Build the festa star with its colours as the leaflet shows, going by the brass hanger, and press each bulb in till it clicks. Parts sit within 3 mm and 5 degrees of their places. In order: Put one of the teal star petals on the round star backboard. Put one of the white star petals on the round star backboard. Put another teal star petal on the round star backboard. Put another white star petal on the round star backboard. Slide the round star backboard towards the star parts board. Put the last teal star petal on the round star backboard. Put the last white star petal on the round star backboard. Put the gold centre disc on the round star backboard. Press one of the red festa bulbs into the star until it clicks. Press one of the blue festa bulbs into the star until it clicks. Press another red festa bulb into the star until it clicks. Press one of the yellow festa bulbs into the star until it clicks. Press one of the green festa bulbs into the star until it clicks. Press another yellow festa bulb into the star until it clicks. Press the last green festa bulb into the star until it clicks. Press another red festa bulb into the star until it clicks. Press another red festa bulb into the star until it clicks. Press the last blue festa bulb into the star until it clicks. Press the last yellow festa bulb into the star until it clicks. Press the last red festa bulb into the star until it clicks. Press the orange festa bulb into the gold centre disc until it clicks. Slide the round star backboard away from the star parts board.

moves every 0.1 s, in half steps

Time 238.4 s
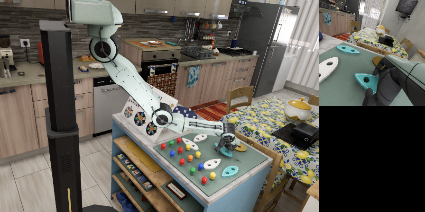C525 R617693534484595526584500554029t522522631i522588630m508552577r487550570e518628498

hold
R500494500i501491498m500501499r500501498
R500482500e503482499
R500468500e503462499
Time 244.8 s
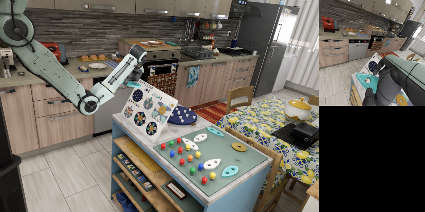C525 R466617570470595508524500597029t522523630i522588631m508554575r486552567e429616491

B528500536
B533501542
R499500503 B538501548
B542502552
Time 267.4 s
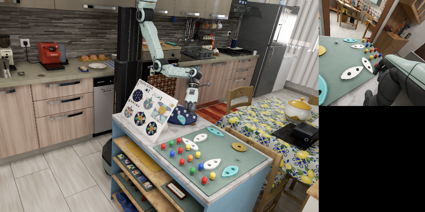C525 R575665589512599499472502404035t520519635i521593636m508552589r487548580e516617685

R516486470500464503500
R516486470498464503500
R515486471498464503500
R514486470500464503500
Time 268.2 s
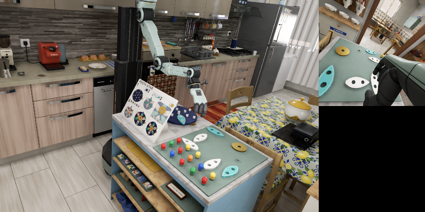C525 R582659576505600503529501404035t520519635i521593636m508552589r487548580e516610673

R515488471498464503500
R515488471499464502500
R514488470499466502500
R513488474496468502500
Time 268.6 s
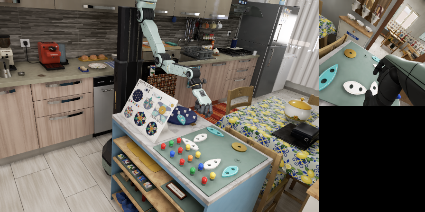C525 R585657569501600502554501416035t520519635i521593636m508552589r487548580e517602664

R512490479496470502500
R509492482497476500500
R508492483498482499500
R506496489500488500500
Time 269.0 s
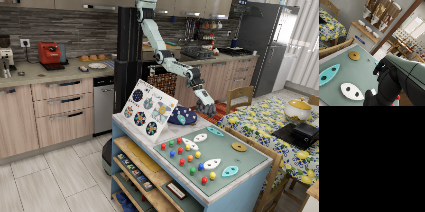C525 R587655565500600500568500427035t520519635i521593636m508552589r487548580e518595658

R504496495500492500500
R501498498
hold
hold
R500500500
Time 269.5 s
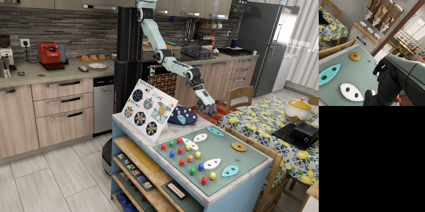C525 R588655565500600500570500428035t520519635i521593636m508552589r487548580e519593656

R500508500e500508500
R500520500e500520500
R500532500e500534500
R500542500e500540500
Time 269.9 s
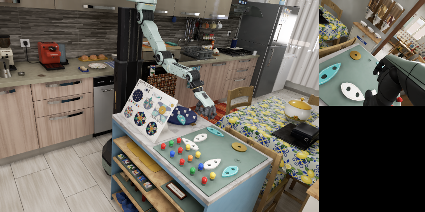C525 R588659565500600500570500428035t520519635i521593636m508552589r487548580e519597656

R500552500e500540500
R500550500e500538500
R500538500e500538500
R500534500e500538500
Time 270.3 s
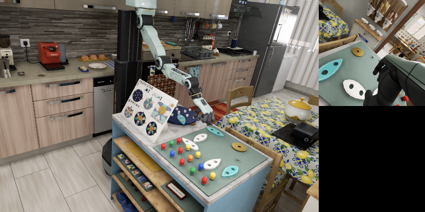C525 R588670565500600500570500428035t520519635i521593636m508552589r487548580e519606656

R500538500e500538500
R500540500e500540500
R500538500e500542500
R500538500e500542500
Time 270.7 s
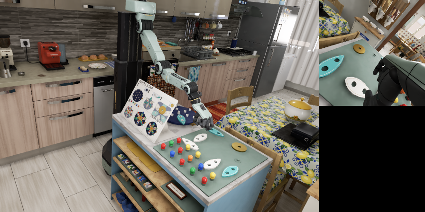C525 R588679565500600500570500428035t520519635i521593636m508552589r487548580e519614656

R500540500e500540500
R500540500e500540500
R500538500e500540500
R500532500e499542502
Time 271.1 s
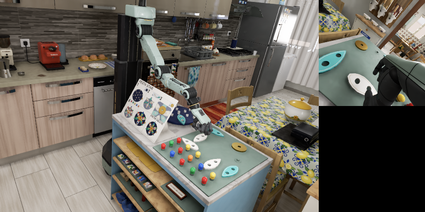C525 R588687565500600500570500428035t520519635i521593636m508552589r487548580e519623656

R500520500e499534502
hold
hold
hold
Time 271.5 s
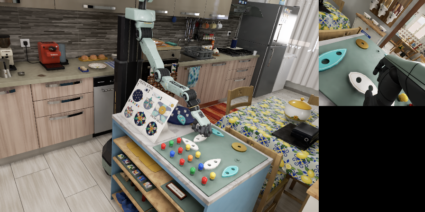C525 R588690564500600500569500428035t520519635i521593636m508552589r487548580e519628656

hold
hold
R502512501500498500500
R500520503
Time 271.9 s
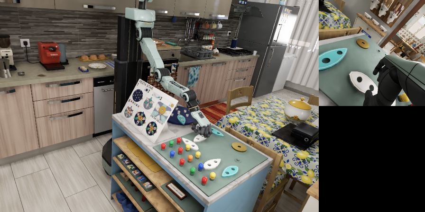C525 R588692565500600500570500429035t520519635i521593636m508552589r487548580e519627656

R500524503
R500524500
R500524500
R500522500
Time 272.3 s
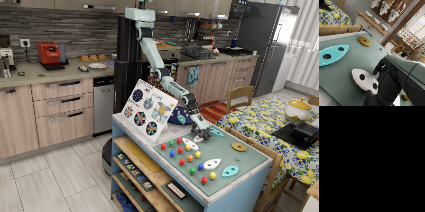C525 R588697565500600501570500429035t520519635i521593636m508552589r487548580e519627656

R500516500
R500508500
R500504500
hold
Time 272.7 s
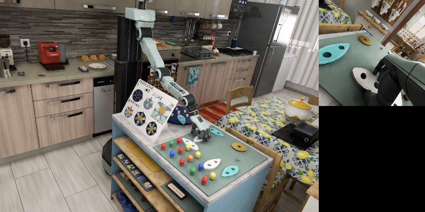C525 R588698565500600500570500429034t520519635i521593636m508552589r487548580e519626655

hold
Rt501503494i501496495
Rt502505494i502495495
Ri501496496
Rt500500502i500499501
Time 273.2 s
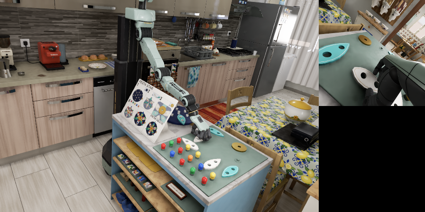C525 R588699565500600500570500429029t522523629i522590631m508552589r487548580e519626655

Rt499501503i500498501m500500498r500500498
Rm500500496r500500497
R499498502t500503499i500497499r500500497
R499492502m500500497r500501497
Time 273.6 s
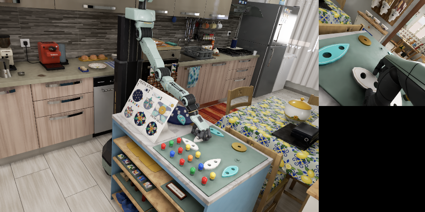C525 R588698565500600500570500429028t521523632i522589632m508552586r487548577e519626656

R500484500m500500498
R500476500t500502499m500500498r500501498
R500478500t500503499i500497499m500500498r500501498
Rt500504499m500500497r500501498
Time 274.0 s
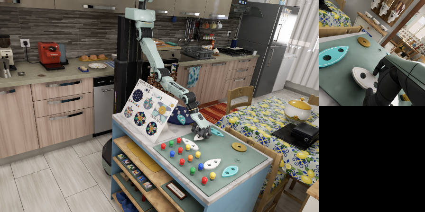C525 R588694565500600500570500429028t521524631i522588632m508552583r487550574e519628656

R500496500i500496498r500500498
Rt500505499i501495498m500501497r500500498
R500500500t500506499r500500497
R500496500i501494498m500501498r500501497
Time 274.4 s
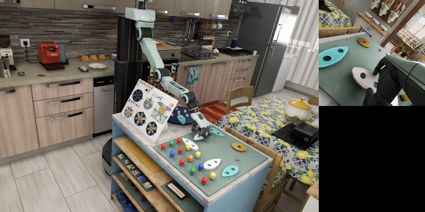C525 R588694565500600500570500429028t521524631i522588631m508553580r487550571e519628656

R500482500t501509496i501492497m500500498e500482500
R500466500i501491497m500500498r500501498e500464500
R500454500m500500498e500458500
R499450502e500462500
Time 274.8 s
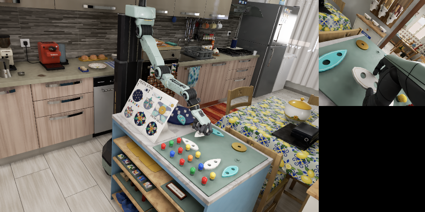C525 R588687565500600500570500429028t522524630i522589631m508554577r486551568e519622656

R500454500e500462500
R500462500e500462500
R500472500e500460500
R500486500e501470498
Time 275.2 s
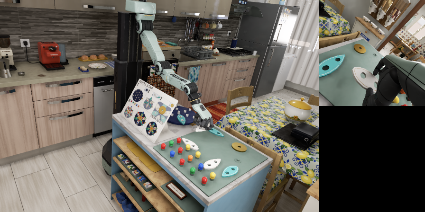C525 R588678565500600500570500429028t522524630i522589631m508554577r486551568e519613656

R500496500
hold
hold
hold
